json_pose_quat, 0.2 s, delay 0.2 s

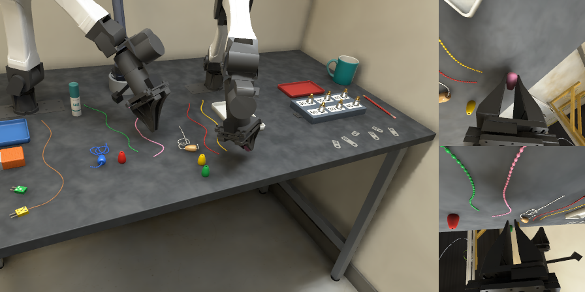R 316 -17 46, 56 35 -75, -52 85 1, 11. L 461 193 39, 16 13 -98, 83 51 21, 19. Camera 1101 -306 582, -69 44 -57, 46 88 12
{"right": {"position": [0.316, -0.017, 0.046], "rotation": [0.341, -0.251, 0.901, 0.098], "gripper": 0.011}, "left": {"position": [0.461, 0.193, 0.039], "rotation": [0.038, 0.485, 0.868, 0.099], "gripper": 0.019}}

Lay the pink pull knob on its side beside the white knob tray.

{"right": {"position": [0.317, -0.017, 0.046], "gripper": 0.022}, "left": {"position": [0.435, 0.209, 0.026], "rotation": [-0.173, 0.661, 0.705, 0.187], "gripper": 0.017}}
